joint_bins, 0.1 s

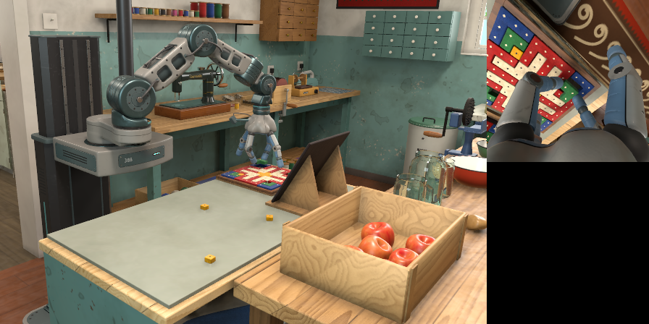R joints 12 -85 46 81 0 54 -13, 351 412 61, 0 -1 -100, 6 100 -1, 32, tips 0 -25 157, 97 0 156, 0 26 157, -97 0 156. Torso joints 590. Base. Camera 1312 -853 507, -61 74 -28, 77 64 3

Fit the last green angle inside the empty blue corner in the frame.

126 129 129 127 128 128 125 28 128 128 128 128 128 128 128 128 128 128 128 128 128 128 128 128
